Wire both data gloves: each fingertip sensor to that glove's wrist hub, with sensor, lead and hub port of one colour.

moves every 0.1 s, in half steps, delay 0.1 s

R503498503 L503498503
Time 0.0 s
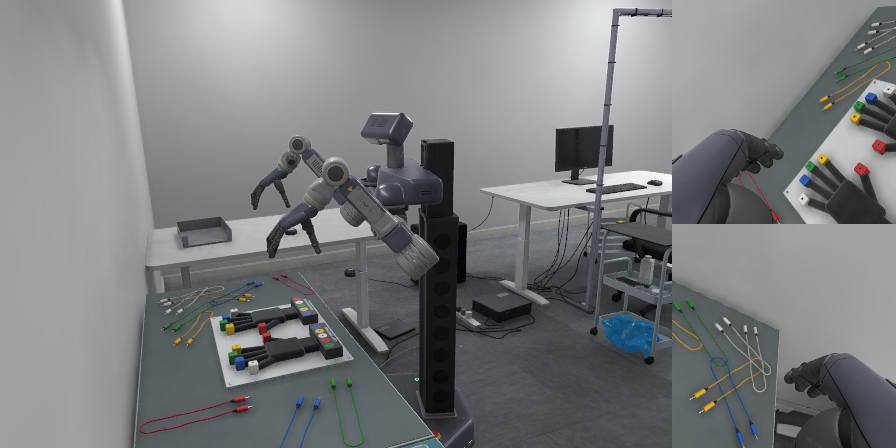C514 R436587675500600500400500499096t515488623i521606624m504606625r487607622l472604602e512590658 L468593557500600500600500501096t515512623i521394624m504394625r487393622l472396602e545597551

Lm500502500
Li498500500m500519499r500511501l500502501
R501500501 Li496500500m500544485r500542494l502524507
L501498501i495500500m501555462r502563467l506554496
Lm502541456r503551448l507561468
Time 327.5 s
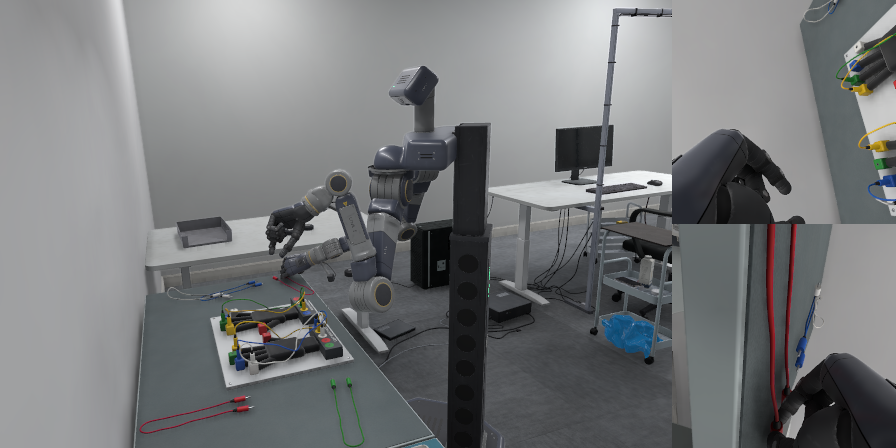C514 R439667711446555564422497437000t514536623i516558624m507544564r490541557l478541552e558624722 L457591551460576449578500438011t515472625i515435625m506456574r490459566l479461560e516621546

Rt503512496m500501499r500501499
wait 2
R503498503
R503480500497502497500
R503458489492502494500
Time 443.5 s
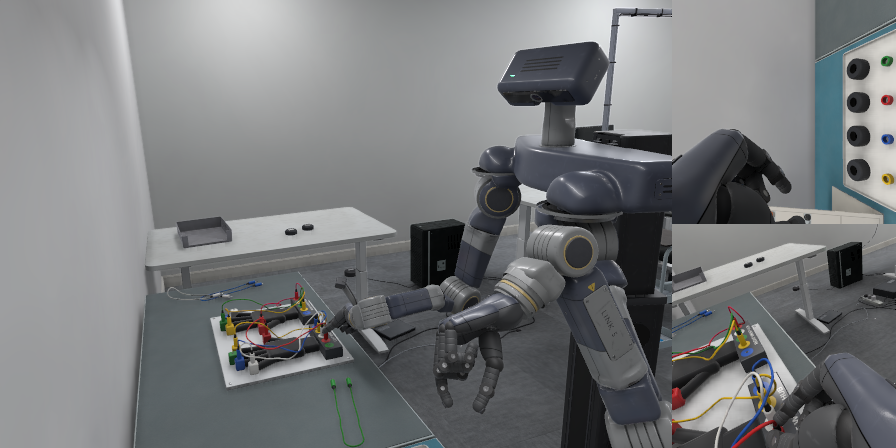C514 R486649558428564527535500594000t515538625i516557626m507544574r490540566l479539560e576631561 L536591389480577439595500469012t515472625i515433626m506456574r490460566l478461559e604617399

Rt502524489i504477489m500500497r500500497
Rt502519493i503483493m500500497r500500497l501500497
Rt501513495i501488495m500500497r500500497l501501497
Rm500500497r500500497
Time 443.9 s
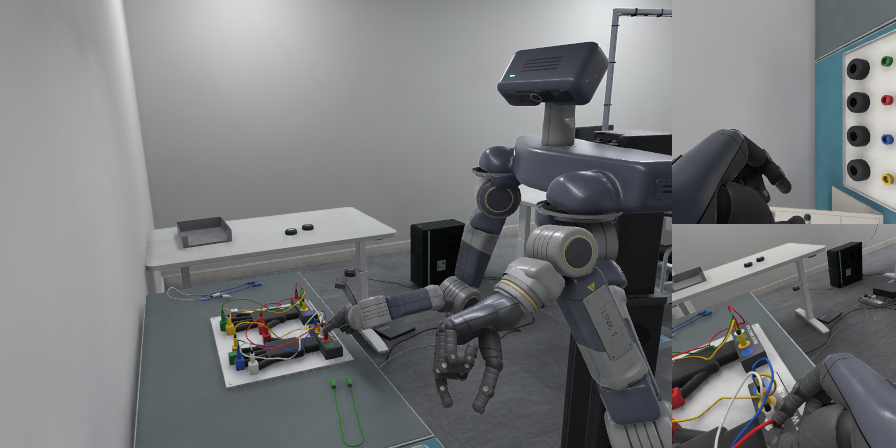C514 R486649558428564527535500594000t515539624i518555625m507544571r490540564l479539558e576631561 L536591389480577439595500469012t515472625i515433626m506456574r490460566l478461559e604617399

Rm500500497r500500497l500500497
Ri502487495m500500497r500500497l500500498
hold
R503504503m500500497r500501497l500501498
R501508504
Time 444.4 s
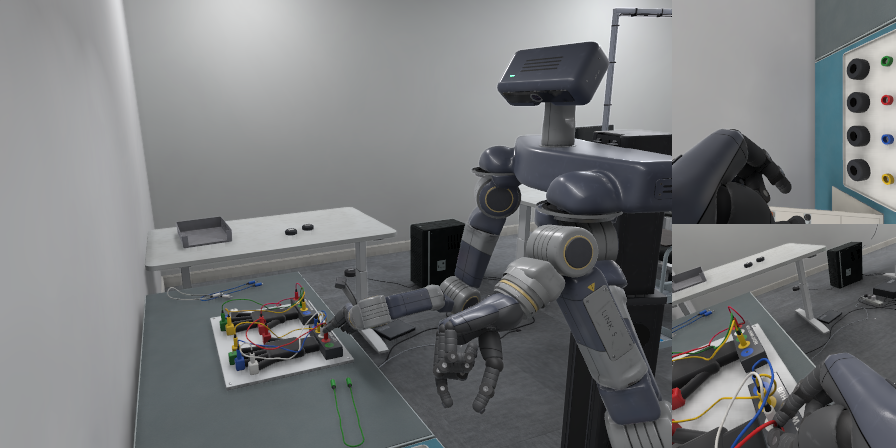C514 R486649558428564527535500594000t515539624i516555625m507544567r490540559l479539554e576631561 L536591389480577439595500469012t515472625i515433626m506456574r490460566l478461559e604617399

R503514503499500499500t502515495i503486494m500500497l500501498
R503522503497500497500t501518493i503483492m500501498r499501499
R503528503t501521492i503480491m500501498l500501499
R505534503497500494500t501524490i504477490r500501499l500501499
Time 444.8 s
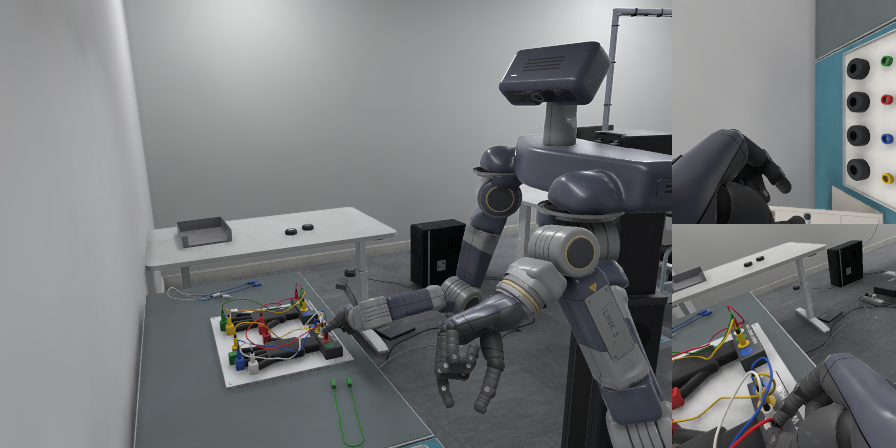C514 R486650559427563527535500594000t518539624i516555624m507545563r490541557l478541552e577631561 L536591389480577439595500469012t515472625i515433626m506456574r490460566l478461559e604617400

R504538502496498493500t500525489i504476489r500502499
R504532502496500493500t499523490i503479490
R504534502t498518493i502485493m500499501r500501501l500500501
Rt497512495i501490496m500499503r500499502l501499502
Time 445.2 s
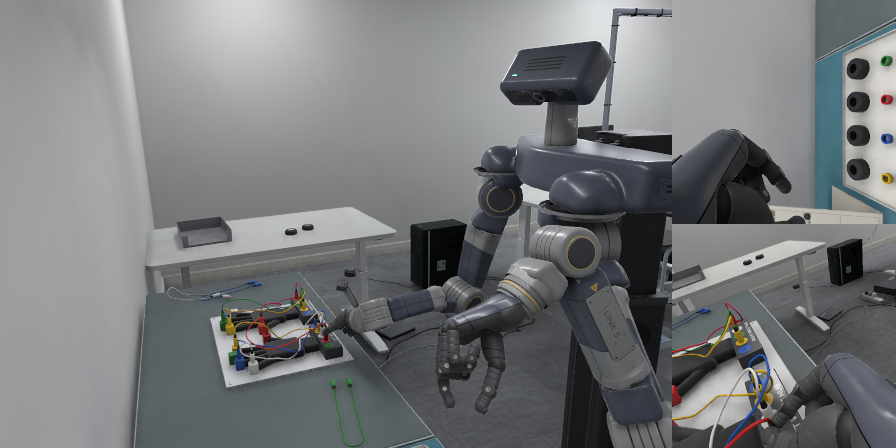C514 R487651559427563527535501594000t519538624i517553624m507545563r490543556l478542551e577632561 L537591389480577439595500469012t515472625i515433626m506456574r490460566l478461559e604617400

Rt496507498i500496499m500499504r500499503l501499503
Rm500500504r500499503l501499503
Rm500500504r500499503l500499503
Rr500499503
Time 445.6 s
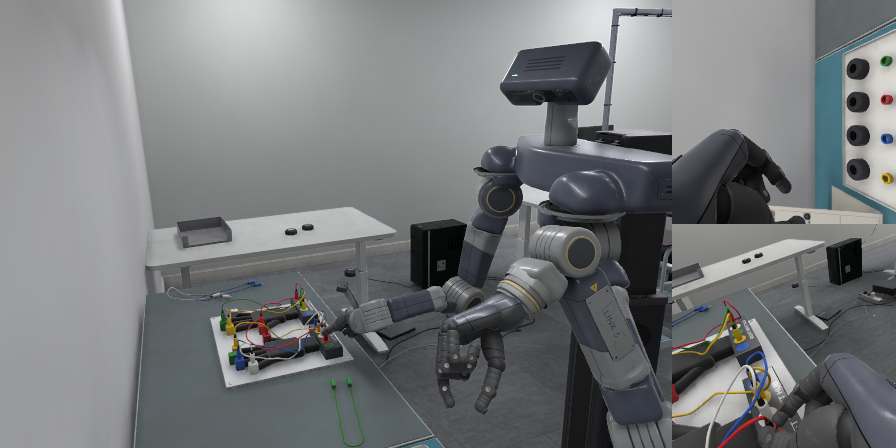C514 R487653558428564526535501594000t525537624i517556625m507544567r490542560l479540554e578632561 L537591389480577439595500469012t515472625i515433626m506456574r490460566l478461559e604617400

R498520504
R497510505500500497500t490507498m500500501
R494500505503500500500l501500501
R493494507501500501500
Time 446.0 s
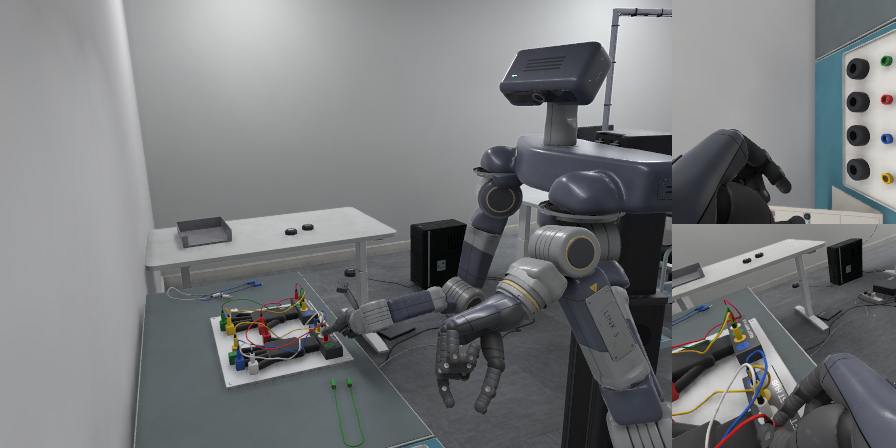C514 R487653558428564526534501594000t525538624i516556625m507544569r490541562l478540556e578632561 L537591389480577439595500469012t515472625i515433626m506456574r490460566l478461559e604617399

R494492505
R496494504t495507498
Rt499508498i502491497
hold
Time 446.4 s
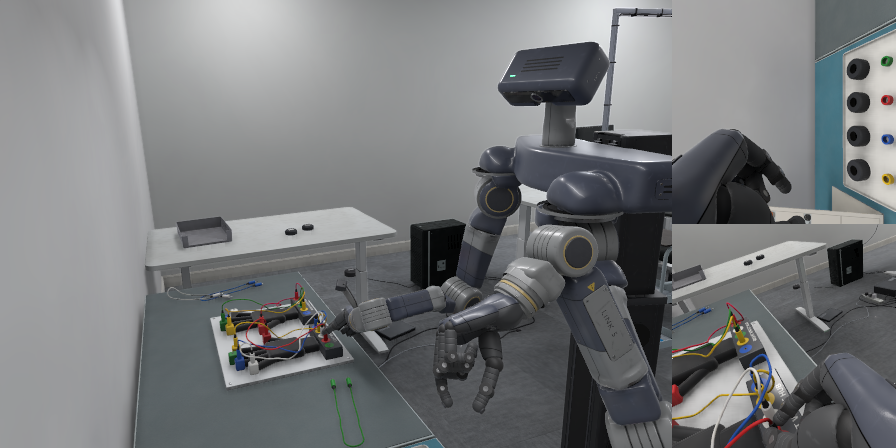C514 R486651559428564527534500594000t519538625i516557626m507544570r490541562l479540556e577632561 L536591389480577439595500469012t515472625i515433626m506456574r490460566l478461559e604617399

hold
R501500501
hold
Rt500508497i500492497
hold
R501500501
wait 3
Rt501506498i501495498
Rt500502500i500498500
Rt500499500i500501500
Rt500498500i500502500
Rt500496500i500503500
Rt499495500i499504500
Rt498493500i499507500m500500502r500500502l500500502
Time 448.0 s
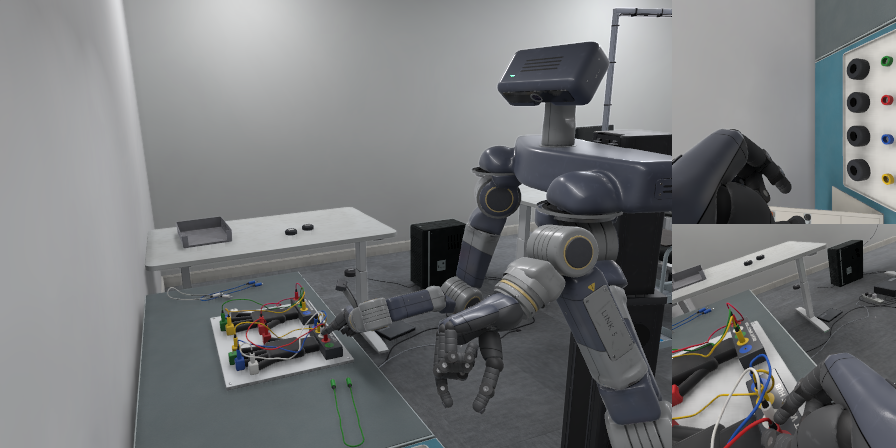C514 R486651558428564526534500594001t519536625i516559626m507544570r490541562l479540556e577632561 L536591389480577439595500469012t515472625i515433626m506456574r490460566l478461559e604617399

Rt497494500i499505500
Rm499500502r500500502
Rt498499500m499500502r500500502l500500501
hold
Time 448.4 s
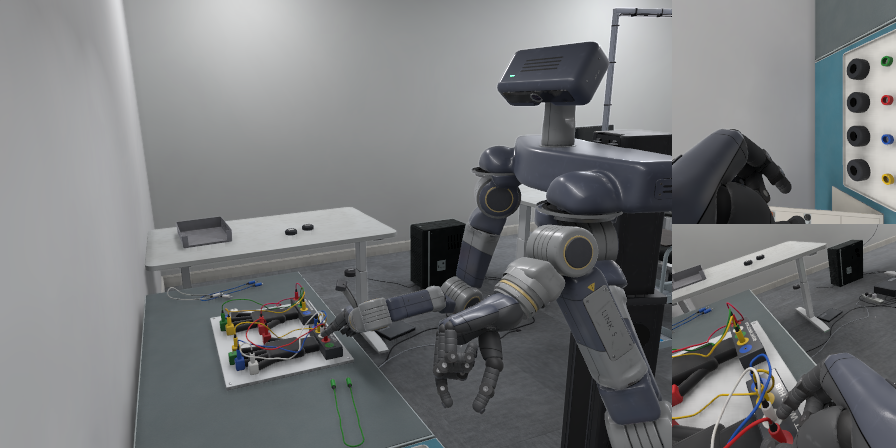C514 R486651558428564526534500594010t517529625i515565626m507544572r490541564l479540558e577632561 L536591389480577439595500469012t515472625i515433626m506456574r490460566l478461559e604617399

Rt499500500r500499501
R504496502m500500501l500500501
R511490498
R522480494
R532470488499496496500
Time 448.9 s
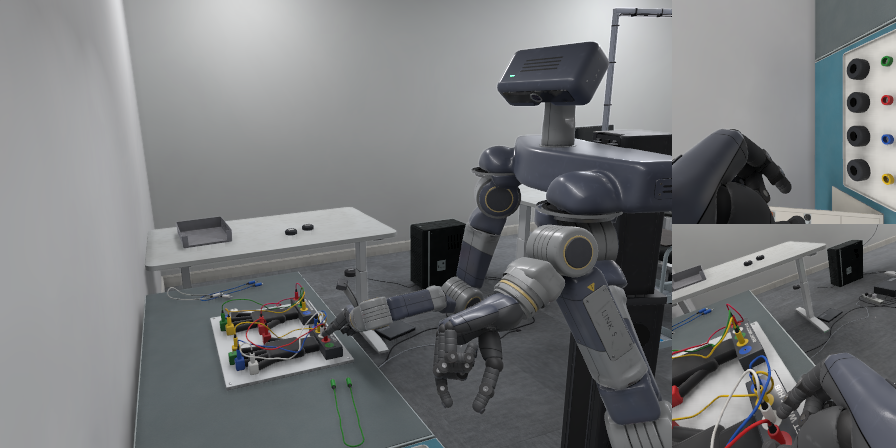C514 R487650558428564526534500594011t516528625i515565626m506544574r490540566l478539559e578632561 L536591389480577439595500469012t515472625i515433626m506456574r490460566l478461559e604617399

R536468484498490491500
R529472482497482484500
R518482481494476478500
R508488482494474476500
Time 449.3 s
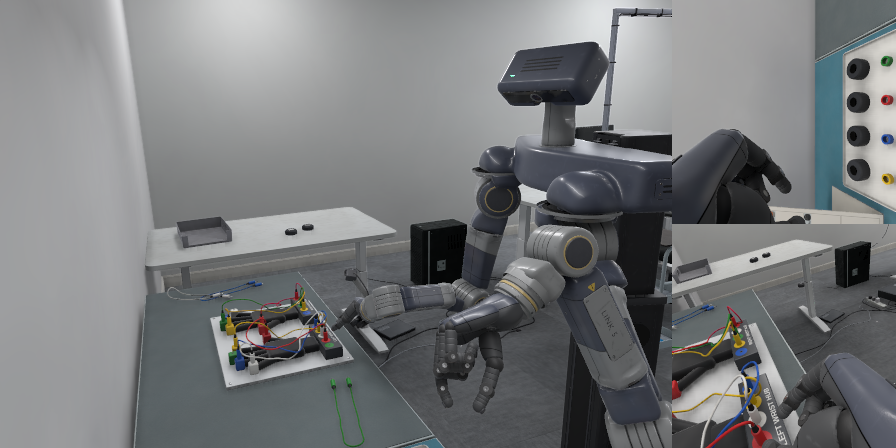C514 R494644554430569520527500596011t516528625i515565626m506544574r490540566l478539560e582633560 L536591389480577439595500469012t515472625i515433626m506456574r490460566l478461559e604617399

R504492483497474476500
R502494485497472476500
R499494484497472476500
R498494483500474476500
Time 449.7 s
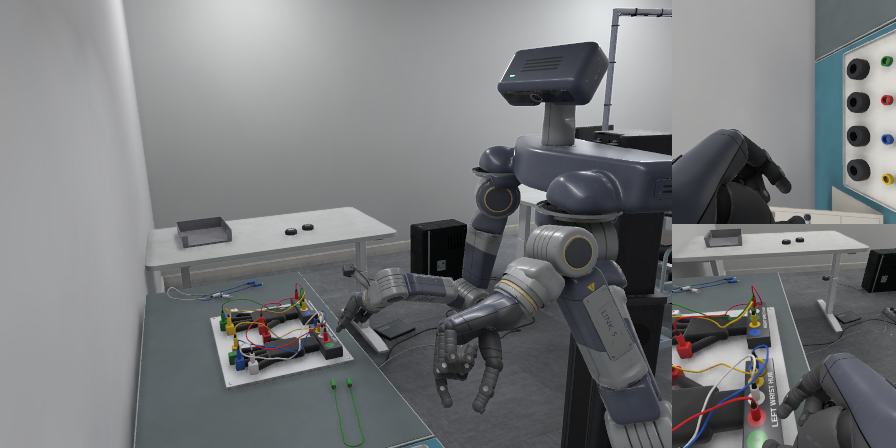C514 R495643549442582504506500600011t516528625i515565626m506544574r490540566l478539560e582633561 L536591389480577439595500469012t515472625i515433626m506456574r490460566l478461559e604617399

R498496483501474475500
R497498481503474476500
R497498481503474476500
R497498481506474476500
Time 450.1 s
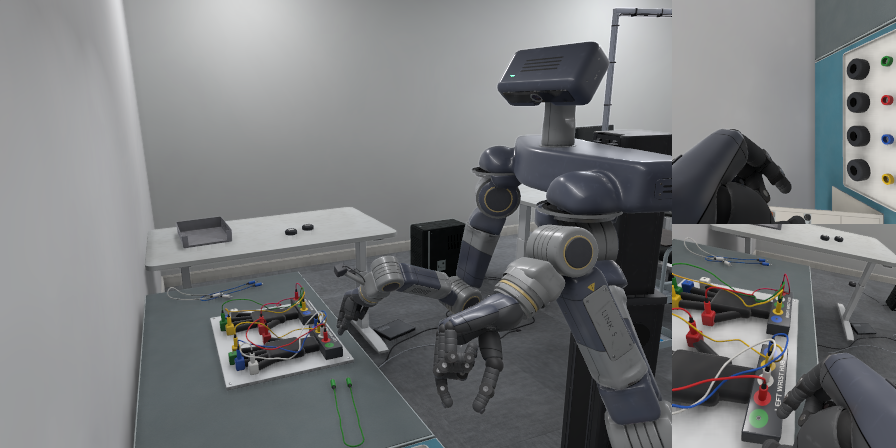C514 R495642545459591495486500599011t516528625i515565626m506544574r490540566l478539560e576631562 L536591389480577439595500469012t515472625i515433626m506456574r490460566l478461559e604617399

R495498480506472476500e463486509
R495500480506472476500e463484509
R495500480508474476500
R497502479510474478500
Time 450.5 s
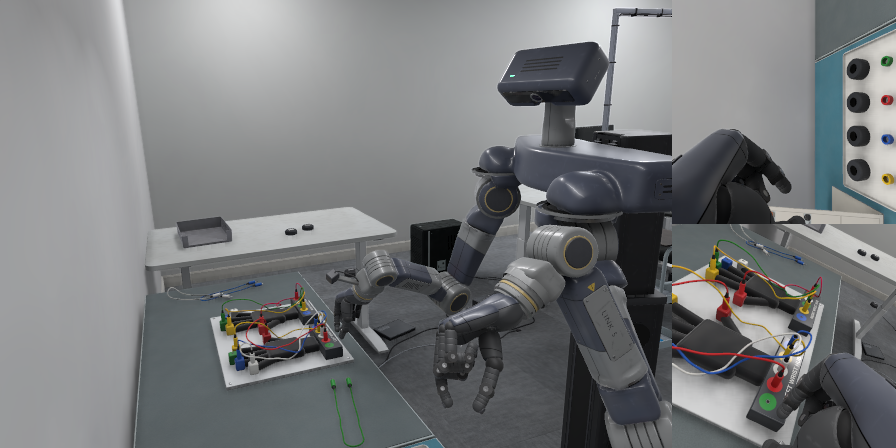C514 R495642540478597492466500594011t516528625i515565626m506544574r490540566l478539560e569628563 L536591389480577439595500469012t515472625i515433626m506456574r490460566l478461559e604617399

R496502477511474479500
R494500478511474479500
R494500478513474478500
R496502477514474480500
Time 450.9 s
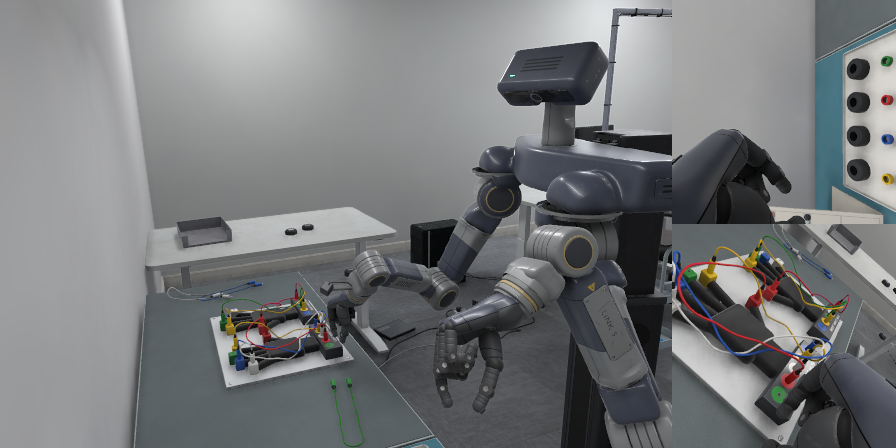C514 R494643535496600498447500585011t516528625i515565626m506544574r490540566l478539560e561625563 L536591389480577439595500469012t515472625i515433626m506456574r490460566l478461559e604617400

R496504477515472481500
R496504477517474483500
R496504477515474484500
R497504476515474484500
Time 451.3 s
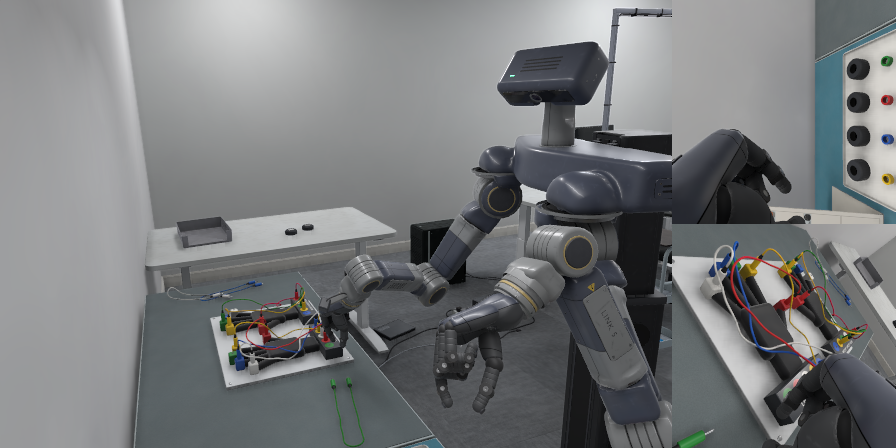C514 R493644530511599511431499573011t516528625i515565626m506544574r490540566l478539560e554621561 L536591389480577439595500469012t515472625i515433626m506456574r490460566l478461559e604617400

R498504477518474484500
R498504477519472485500
R497506476521472487500
R496506477522474488500e475480484
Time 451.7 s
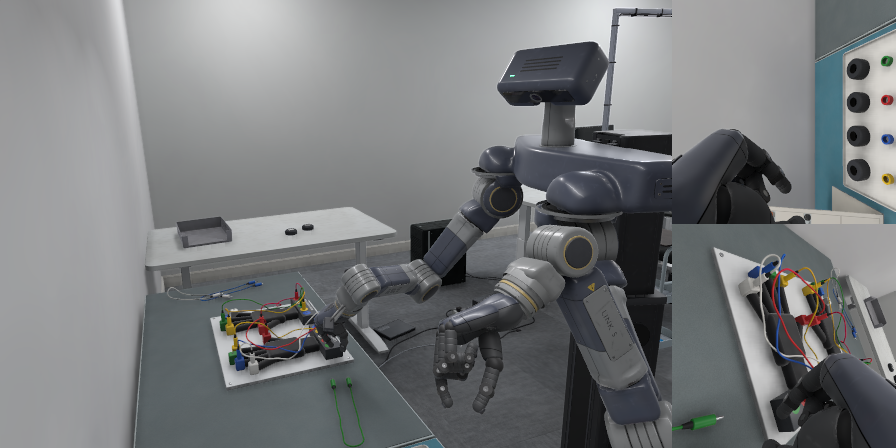C514 R492645525519594528418500557011t516528625i515565626m506544574r490540566l478539560e549617557 L536591389480577439595500469012t515472625i515433626m506456574r490460566l478461559e604617400

R498508477520474490500e478480485
R498508477520474490500
R500508479522474491500
R500508479523474493500
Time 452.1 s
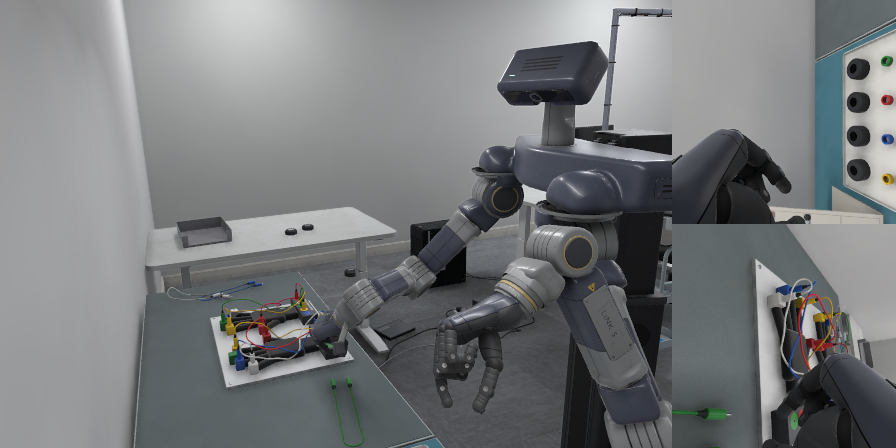C514 R491647520520586547408500539011t516528625i515565626m506544574r490540566l478539560e544613554 L536591389480577439595500469012t515472625i515433626m506456574r490460566l478461559e604617400

R500510479523474493500
R501512480523472496500
R501514480523472496500
R502518485524474497500
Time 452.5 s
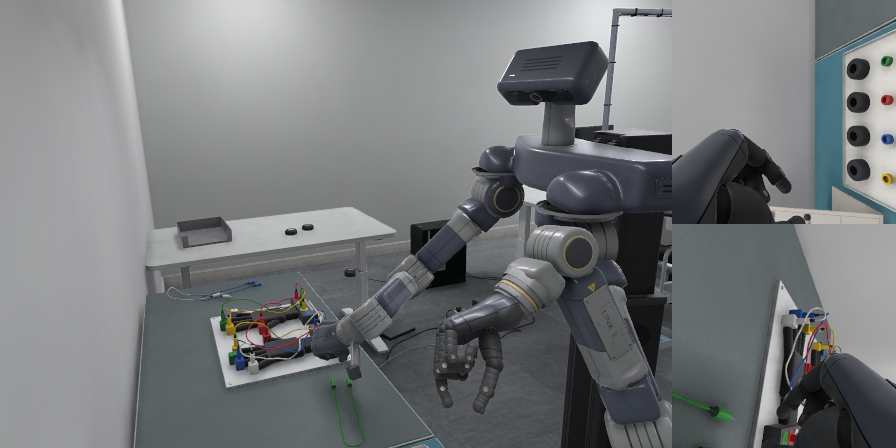C514 R491648516512575565402500519011t516528625i515565626m506544574r490540566l478539560e542611549 L536591389480577439595500469012t515472625i515433626m506456574r490460566l478461559e604617400

R502520485523474498500
R503524489521476500500
R502528496520478501500
R501532501514486501500
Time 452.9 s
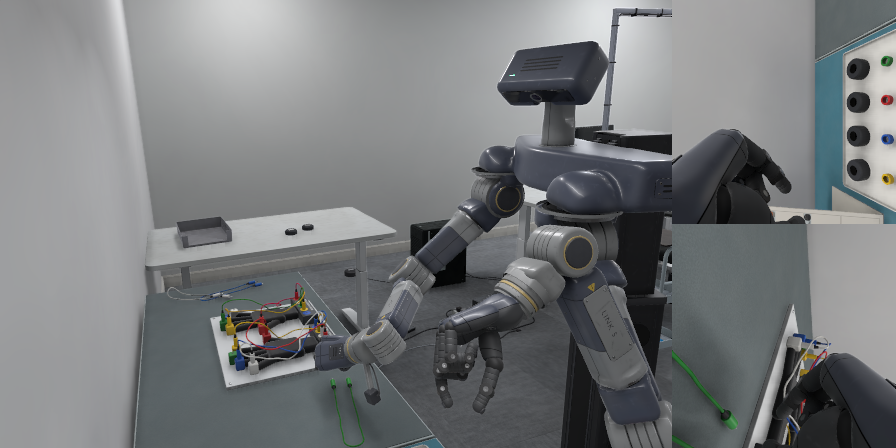C514 R490653513500561579400500499011t516528625i515565626m506544574r490540566l478539560e543611546 L536591389480577439595500469012t515472625i515433626m506456574r490460566l478461559e604617400

R501532507506492500500
R501520507
hold
hold
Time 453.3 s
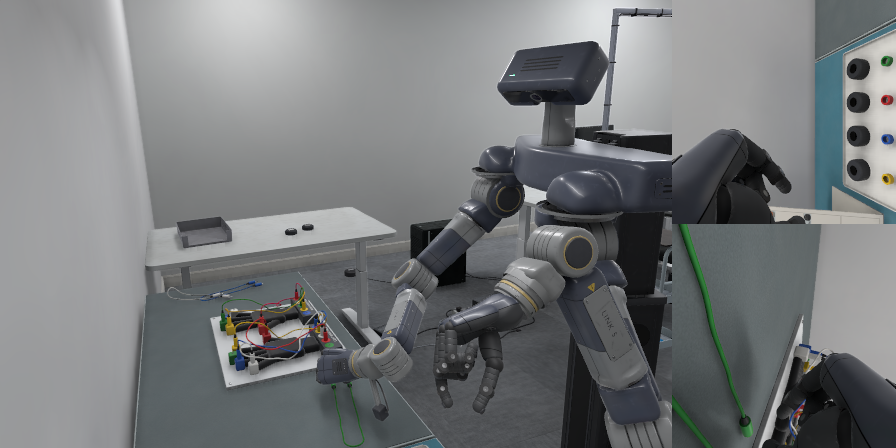C514 R490659514493556583400500492011t516528625i515565626m506544574r490540566l478539560e544613546 L536591389480577439595500469012t515472625i515433626m506456574r490460566l478461559e604617400

R503500503t499501500i500498500
R502510509500496503500
R502520514500494503500
R502524514500496503500t500501500
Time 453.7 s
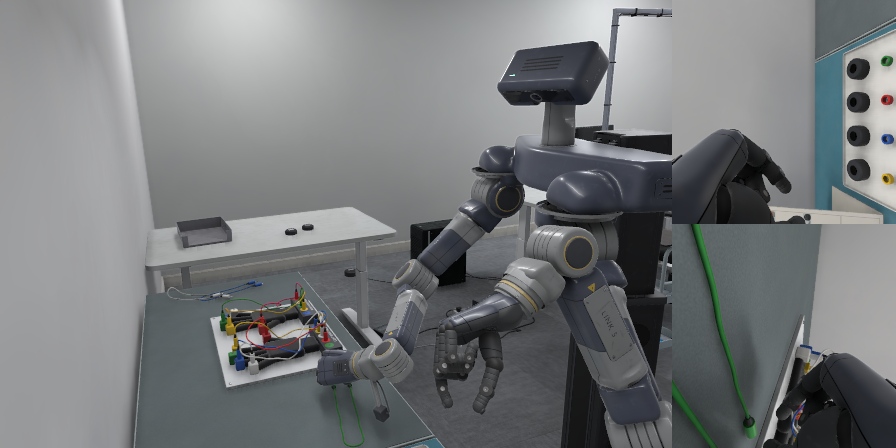C514 R490661515491556582401499490010t515529625i515564626m506544574r490540566l478539560e545613547 L536591389480577439595500469012t515472625i515433626m506456574r490460566l478461559e604617400

R501526513500496503500
R501524507
R501520504
R501514501
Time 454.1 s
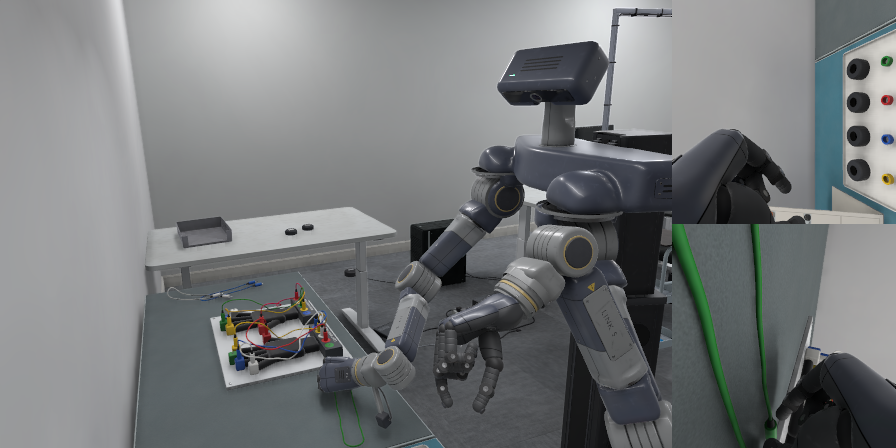C514 R490666517489556582401498488009t515530625i515564626m506544574r490540566l478539560e547615549 L536591389480577439595500469012t515472625i515433626m506456574r490460566l478461559e604617400

R501508501
R503506503
Rt502500500
Ri500500499
Rt503500500
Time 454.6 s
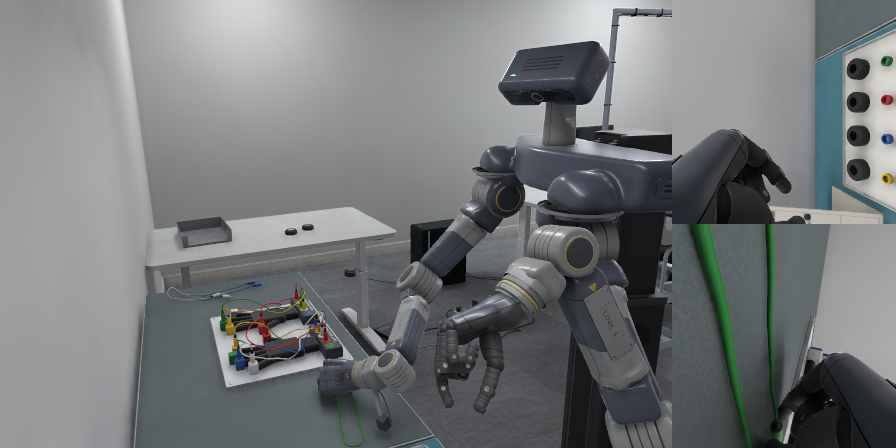C514 R490667517488555582401497488009t513530624i515564626m506544574r490540566l478539560e547616548 L536591389480577439595500469012t515472625i515433626m506456574r490460566l478461559e604617400

Rt502505500i501494500
R504508502i501496500e496498501
R505510503t502506500i501495500
Rt502506500i501492500
R505510503499500499500t502506500
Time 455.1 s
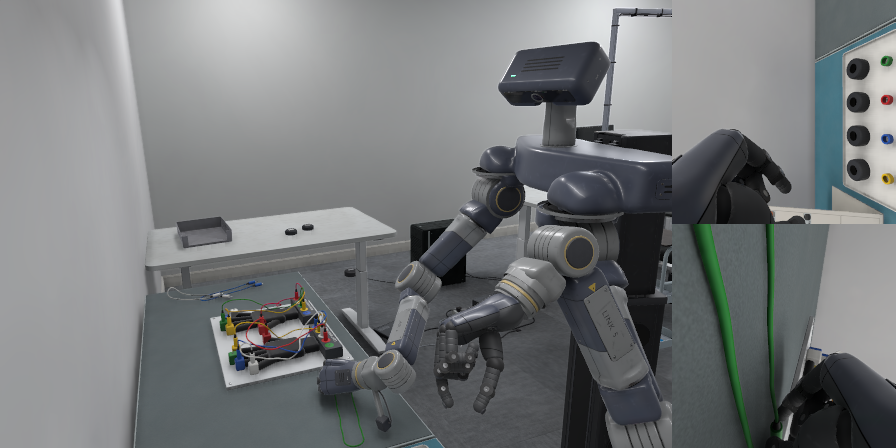C514 R489667517488555583401497488006t513533625i515563626m506544574r490540566l478539560e546615548 L536591389480577439595500469012t515472625i515433626m506456574r490460566l478461559e604617399

Rt502506500i502490499
Rt501503499
Rt502507497i502487496m500499499l501500499
Rt503513495i503481493m500500497r500500497l501500497
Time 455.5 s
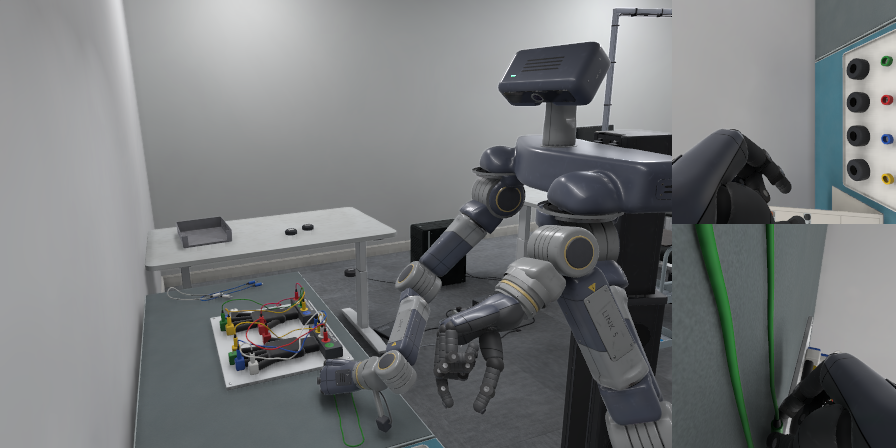C514 R490667516487555582401496488001t513536625i515560627m506544574r490540566l478539560e547615548 L536591389480577439595500469012t515472625i515433626m506456574r490460566l478461559e604617399

Rt503517494i504477491
Rt502515495m500500497r500500497
R507508505i504478492m500500497r500500497l500500498
R507498505m500500497l500500498
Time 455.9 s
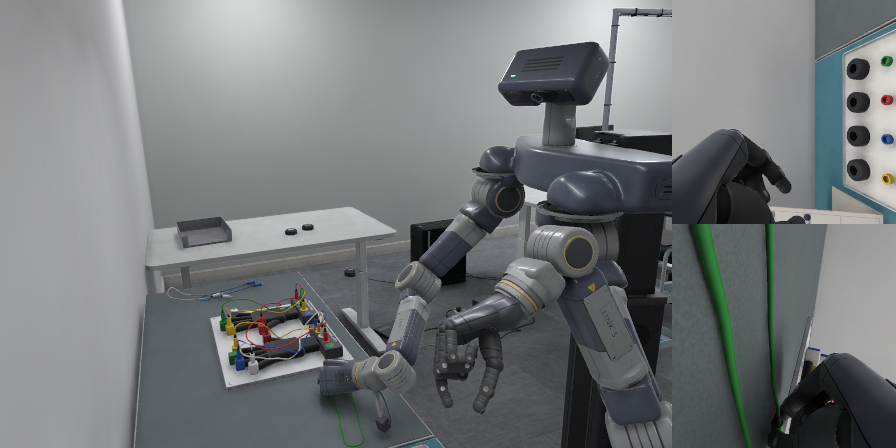C514 R489667516487555582401496488000t514538624i515559627m506544571r490540563l479540557e547615548 L536591389480577439595500469012t515472625i515433626m506456574r490460566l478461559e604617399

R505482506496500496500m500500497r500500497l500500498
R492456509492504497500m500500497r500500497l501501498
R479438513485508498500t502511497i502485495m500500497l501501498
R468440518476510497500t502507498i501489497m500500497r500501498l500501498
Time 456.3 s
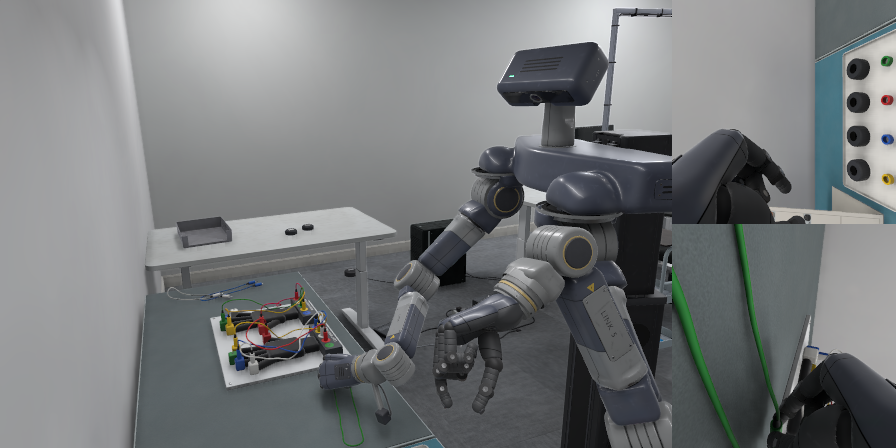C514 R489663517489558581401497489000t514537624i516558627m506544567r490540560l479540554e546615551 L536591389480577439595500469012t515472625i515433626m506456574r490460566l478461559e604617399

R458446525468512497500t502508498m500500497
R452454527466512498500t502509497i502490497r499501499
R450460526467512500500t502510497r499502499
R450464526467514500500e486482523
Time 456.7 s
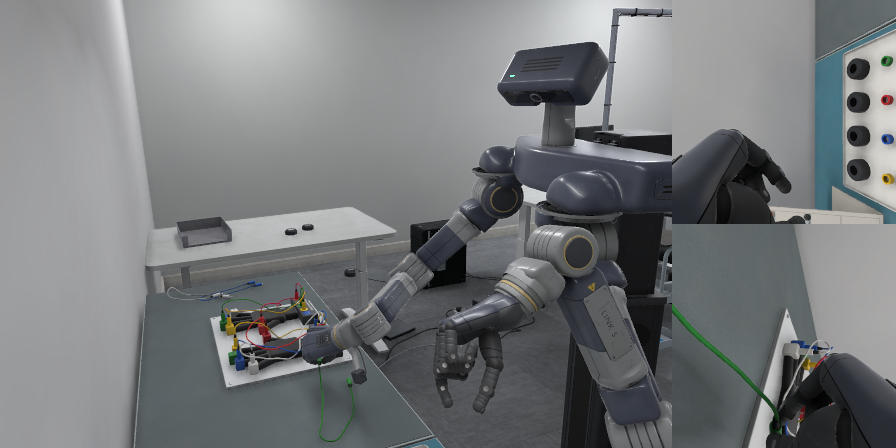C514 R480651521497575567400498498000t514535625i516557627m506544564r490541558l479541552e543612558 L536591389480577439595500469012t515472625i515433626m506456574r490460566l478461559e604617399

R450468528466514501500e487482525
R449472530466514501500
R450476528467512502500
R450478528467512505500
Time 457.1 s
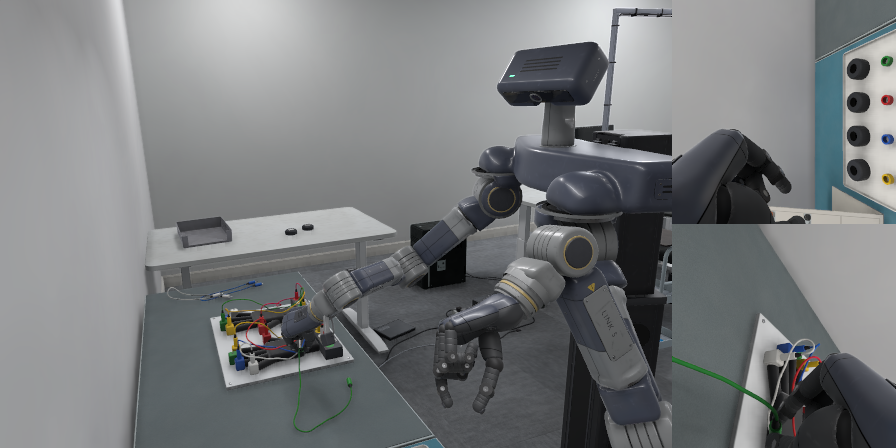C514 R469645526503589545400499509000t514536625i516557627m506544563r490542557l478541552e541609563 L536591389480577439595500469012t515472625i515433626m506456574r490460566l478461559e604617399

R450478531467514505500
R450482531467514505500
R449484530467514505500
R450484528467512508500
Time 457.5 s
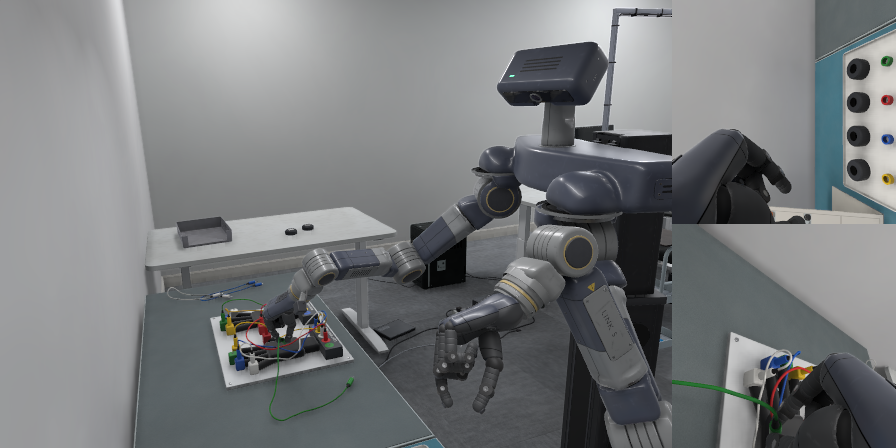C514 R457641532503598521402499519000t514536625i516557627m506544563r490542557l478541552e540607566 L536591389480577439595500469012t515472625i515433626m506456574r490460566l478461559e604617399

R452486530467512508500
R452488530468514510500m500500501
R452488530468514510500
R453492529468514512500
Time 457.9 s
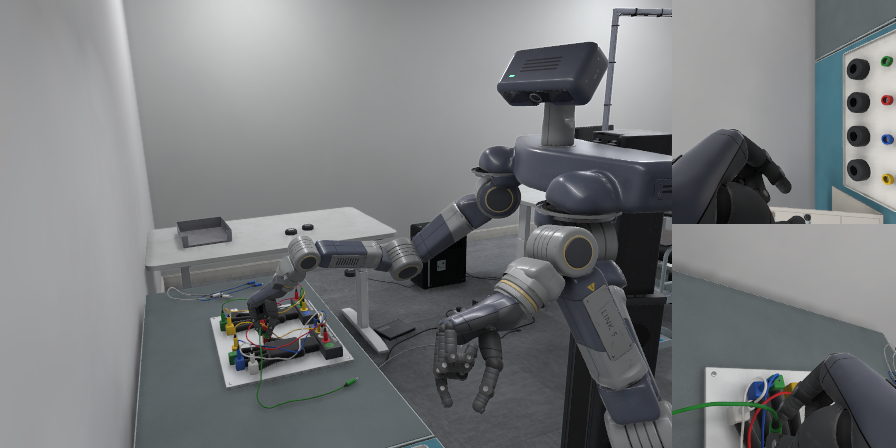C514 R447639536500600499404500528000t514536625i516557627m506544563r490542557l478541552e539605568 L536591389480577439595500469012t515472625i515433626m506456574r490460566l478461559e604617399

R453494529468514512500t502511497
R456496529469514514500t502513496i501488496m500501499l500501499e497492508
R457498527469514514500t502511497i501490497e497492508
R459504526469514514500t503512496i502488496r500501499
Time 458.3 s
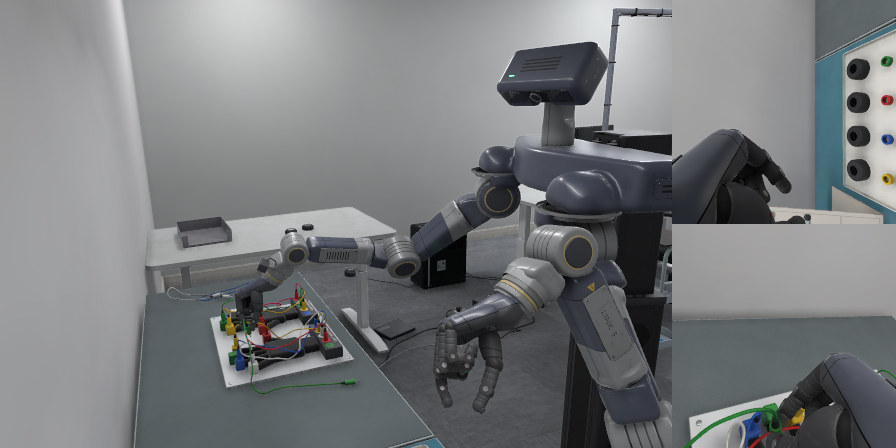C514 R434637542489596473408500539000t514536625i516557627m506545564r490542557l478541552e538604570 L536591389480577439595500469012t515472625i515433626m506456574r490460566l478461559e604617400

R460510525471514515500t503511497i502489497
R468526521475512514500t503512496i502488496
R476542516481510512500t502514496i502486495
R488546508t502515495i502484494
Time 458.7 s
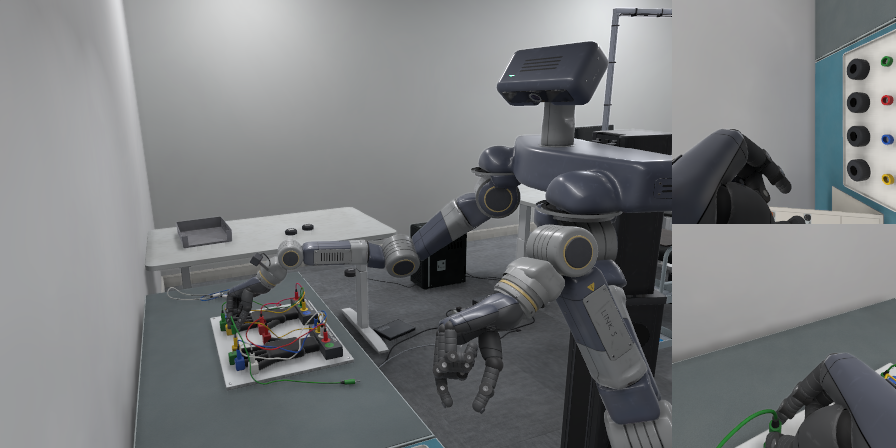C514 R425640546476586455412500548000t515536625i516558627m506545563r490543556l478542551e538603570 L536591389480577439595500469012t515472625i515433626m506456574r490460566l478461559e604617400

R499540501497502503500t502517494i502483494m500500499
R503522500t502515495i502485495
Rt501510497i502488496
Rt502509497i502488496
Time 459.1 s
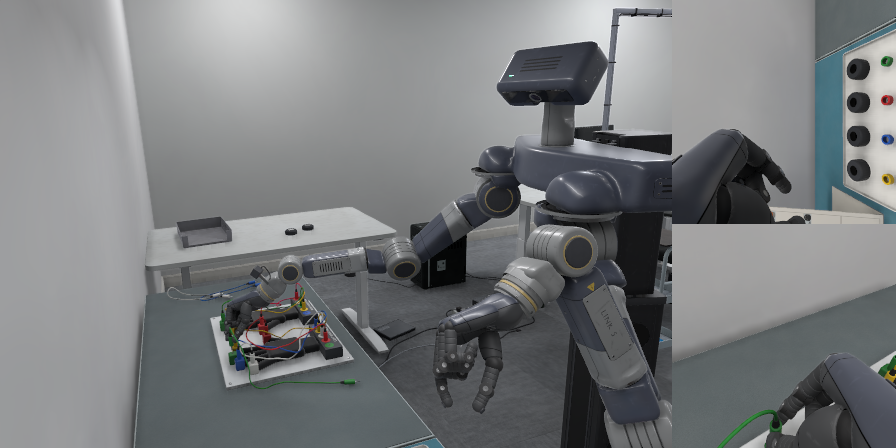C514 R423648547472583452414500550000t514536625i516557627m506545563r490543556l478542551e539604568 L536591389480577439595500469012t515472625i515433626m506456574r490460566l478461559e604617400

Rm500499501
Rr500500501
Rl501499501
hold
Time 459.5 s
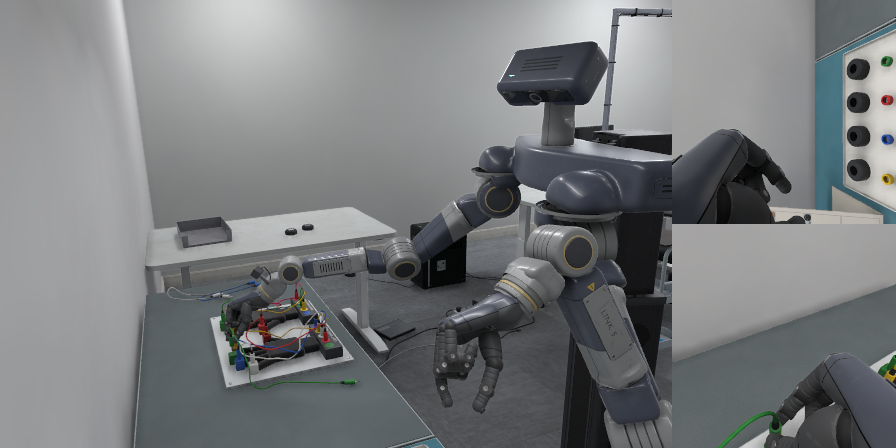C514 R423648547472583452414500551001t514535625i516557626m506545563r490543556l478542551e539604568 L536591389480577439595500469012t515472625i515433626m506456574r490460566l478461559e604617400

R501500501
R503504503
R503506503
R503506503
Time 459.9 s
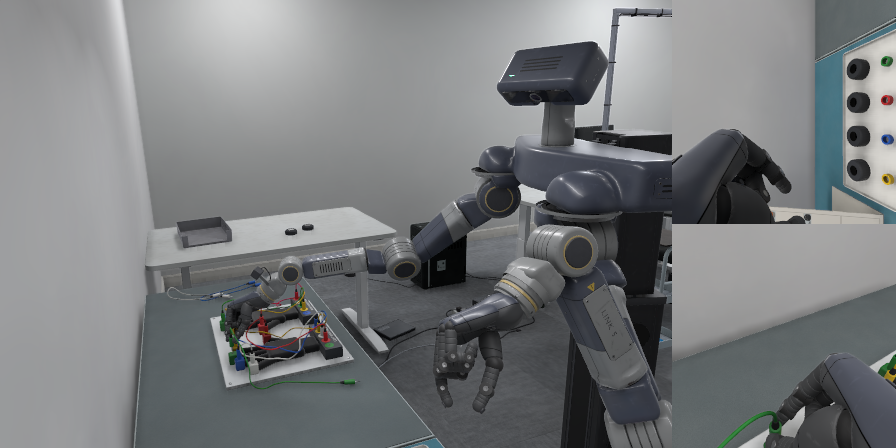C514 R423649547472583452414500551001t514535625i516557626m506544564r490543557l479541552e539604568 L536591389480577439595500469012t515472625i515433626m506456574r490460566l478461559e604617400

R501504501501500499500
hold
hold
hold
R503498500
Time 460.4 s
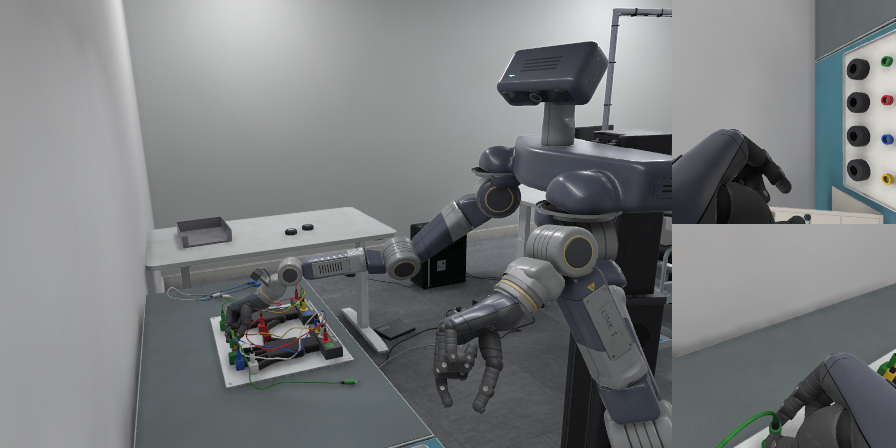C514 R423649548472583452414500551001t514535625i516557626m506544564r490543557l479541552e538604567 L536591389480577439595500469012t515472625i515433626m506456574r490460566l478461559e604617400

R503500500t501512497i502487496
R503504500t502514496i503486495r500500499l500501499
R503508500
R503512500i502485495m500501499
R504514499501500499500
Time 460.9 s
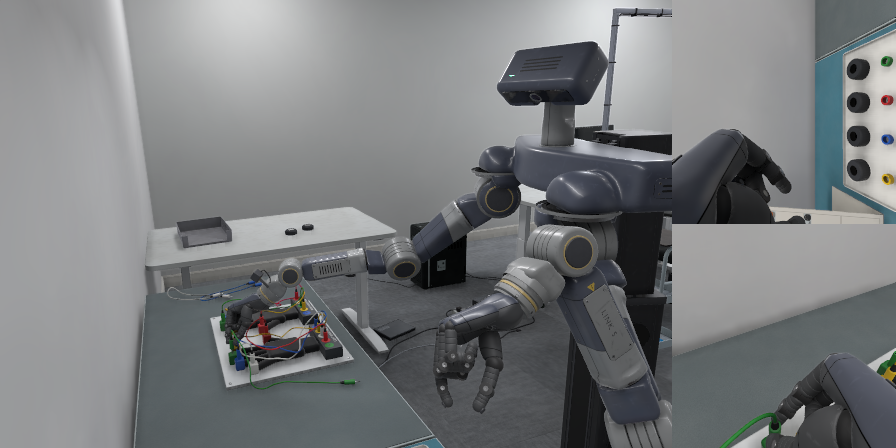C514 R423650548472583452414500551000t514535625i517556626m506544564r490543557l478542551e538604567 L536591389480577439595500469012t515472625i515433626m506456574r490460566l478461559e604617400

R506520500t502516495i502483494
R503518500t502519493i503481492
Rt503521492i504478491
Rt503524491i505476490
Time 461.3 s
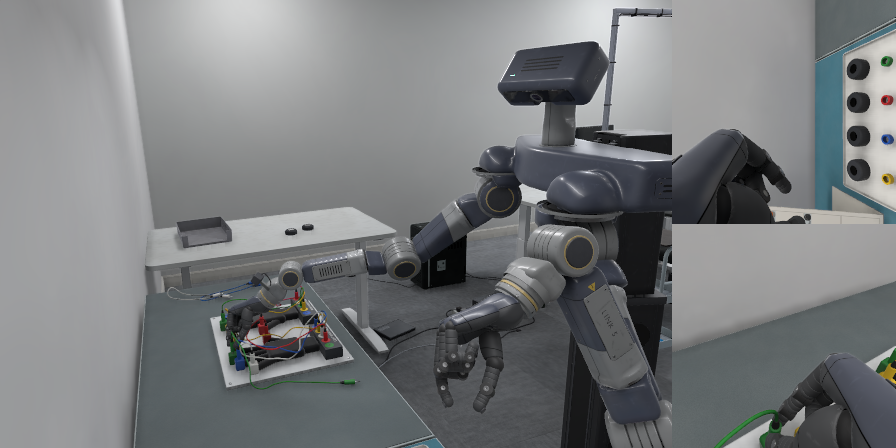C514 R423652548472584453414500551000t515535625i516556626m506545563r490543556l478542551e538604567 L536591389480577439595500469012t515472625i515433626m506456574r490460566l478461559e604617400

R503504497499500499500t503526490i505474488
R503498497t503527489i505473487
hold
Rr500501499
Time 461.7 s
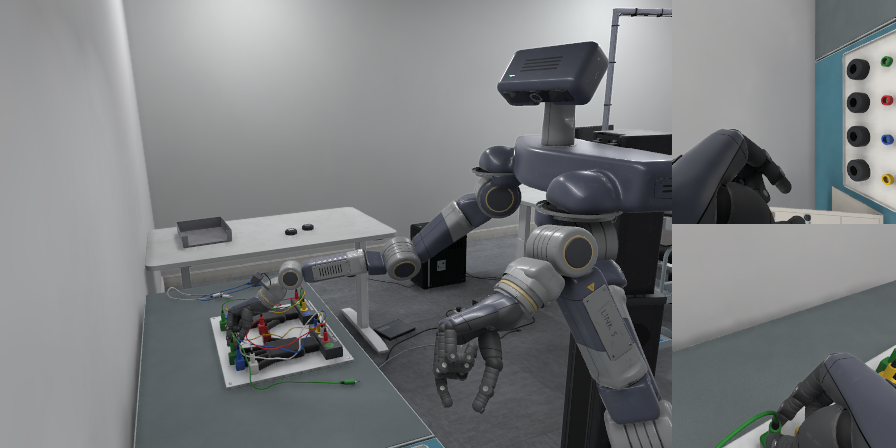C514 R423652548473584453414500551000t514536625i516556626m506545563r490543556l478542551e538604567 L536591389480577439595500469012t515472625i515433626m506456574r490460566l478461559e604617400

R503498497
hold
hold
hold
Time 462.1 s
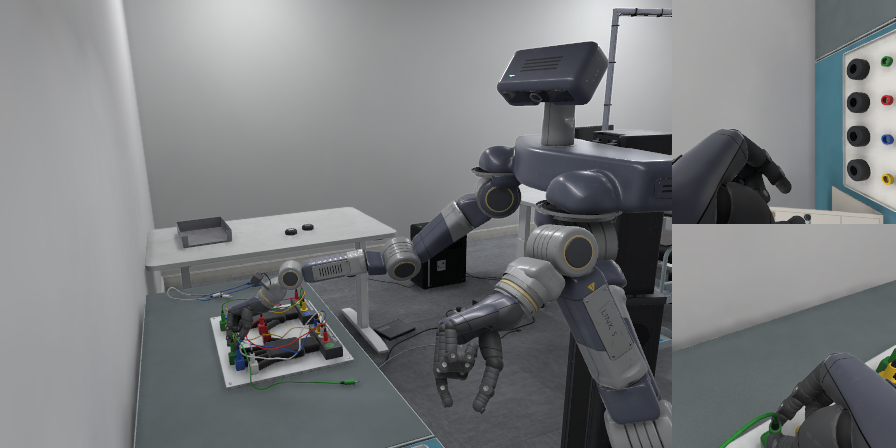C514 R423652548473584453414501551000t514536625i517555626m506545563r490543556l478542551e538604567 L536591389480577439595500469012t515472625i515433626m506456574r490460566l478461559e604617400

hold
R500508500t505531487i505470485
R500516500t506537482i507464479
R506526500500500497500t506538481i507463478
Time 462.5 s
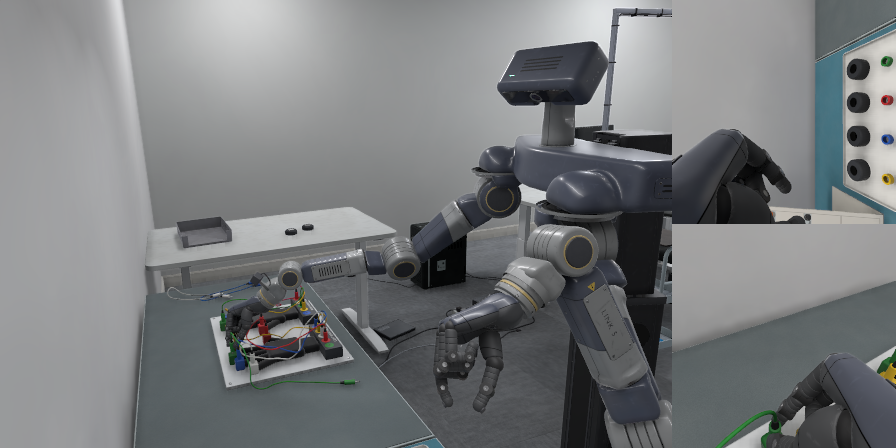C514 R422652548472584453414500551000t514536625i517555626m506545562r490543556l478542551e538604567 L536591389480577439595500469012t515472625i515433626m506456574r490460566l478461559e604617400

R506534500
R507536502500500494500
R508536500
R508538500
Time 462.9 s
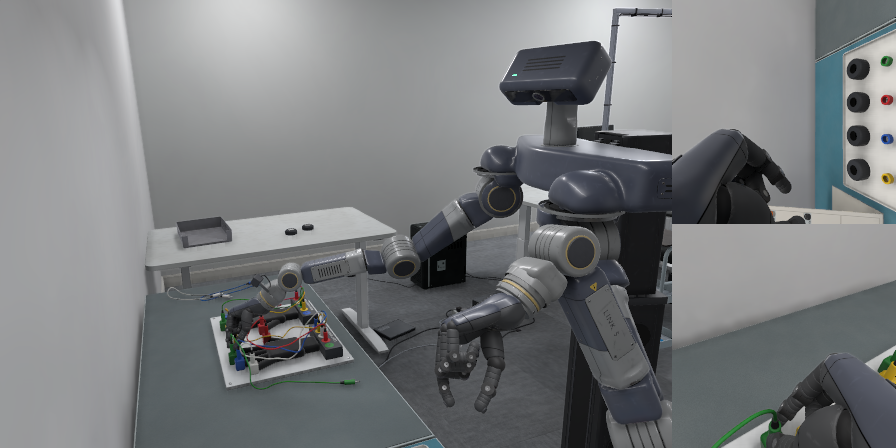C514 R422653548473584453414500551000t514536625i516555626m506545562r490543556l478542551e537603566 L537591389480577439595500469012t515472625i515433626m506456574r490460566l478461559e604617400

R508536500
R506530500499500496500
R504520499497500497500
R504510499497500500500
R503502497
